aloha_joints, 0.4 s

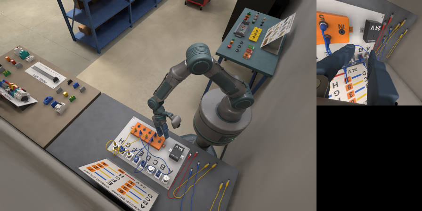R joints 103 43 115 43 50 -86, 67 -432 183, 58 16 -80, 63 54 56, 38. Torso joints 400. Base. Camera 493 -655 1254, -52 18 -84, 25 97 5
[1.792, 0.750, 2.012, 0.756, 0.878, -1.494, 0.42, 0.400, 0.000, 0.000, 0.000]

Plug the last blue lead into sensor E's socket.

[1.619, 0.788, 1.965, 0.555, 1.016, -1.196, 0.42, 0.400, 0.000, 0.000, 0.000]
